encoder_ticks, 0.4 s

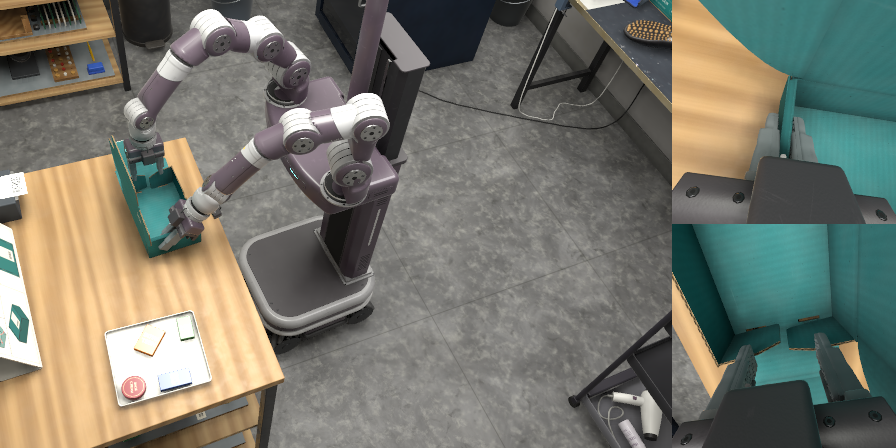R joints -9 36 14 87 0 42 -80, 508 -117 882, 2 0 -100, 100 -1 2, 62. L joints -15 -7 95 53 -111 10 121, 536 100 846, 67 -1 -74, -2 -100 0, 13. Torso joints 653. Base. Camera 768 1115 2400, -36 -47 -81, -88 45 13
1944,2457,2212,3033,2046,2523,1138,62,1880,1974,3130,2654,786,2159,3428,13,653,0,0,2048

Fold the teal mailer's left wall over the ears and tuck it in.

1944,2459,2217,3037,2046,2509,1141,63,1883,2009,3140,2629,680,2161,3529,10,652,0,0,2048
